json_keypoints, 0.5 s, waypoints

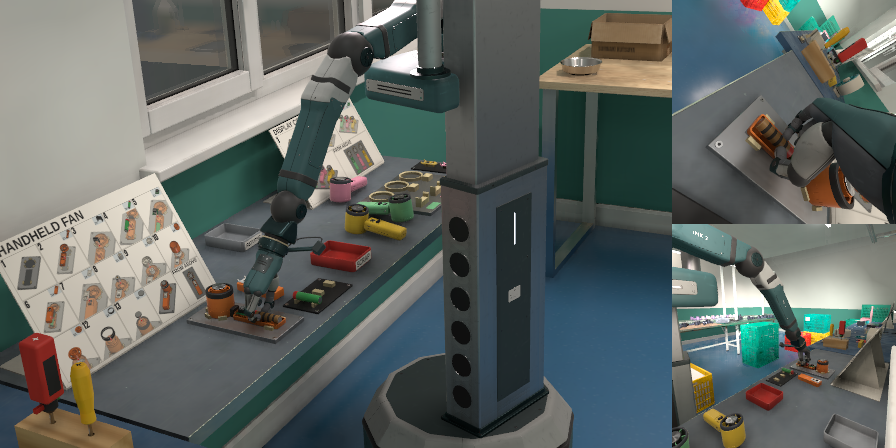R -29 679 17, 13 7 -99, -31 95 3, 5, tips 17 32 107, 18 60 108, 6 43 66. Base. Camera -1509 1743 939, 70 -61 -37, -68 -73 -6
{"arm": {"points": [-45.2, 670.5, 135.9, -25.3, 667.4, 17.0, -32.7, 690.7, 17.6], "thumb": [16.8, 32.2, 107.4], "index": [18.1, 60.0, 108.2], "middle": [6.3, 43.4, 65.6]}, "base": [0.0, 0.0, 0.000]}

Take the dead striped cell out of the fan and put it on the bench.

{"arm": {"points": [-49.1, 668.3, 135.7, -29.8, 667.1, 16.8, -35.8, 686.2, 17.3], "thumb": [21.0, 58.2, 89.3], "index": [23.4, 35.8, 90.2], "middle": [6.3, 44.4, 63.1]}}
